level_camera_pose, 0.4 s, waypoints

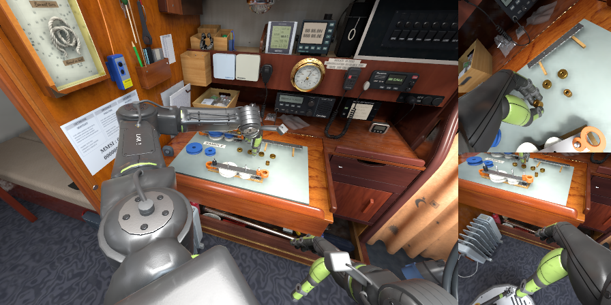R 155 468 165, -51 86 5, 29 12 95, 96, tips 15 -12 123, 21 106 124, 4 106 125, -13 107 122, -28 104 102. L 104 456 578, 0 100 0, -30 0 -95, 7, tips 16 -37 124, 24 -60 125, 6 -59 125, -10 -42 56, -22 -42 51. Base. Head 59 38. Camera 532, 0 62 78, 100 0 0
R539617291449586505529512595096t500500500i500500500m500500500r500500500l500500500 L526614395500600500470500405007t500500500i500500500m500500500r500500500l500500500 B500500500 E500500

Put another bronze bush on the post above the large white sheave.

R539617291449586505530512595096 L507609386500600500470500405000t499488497i498507498m500506498r499499499l500500501
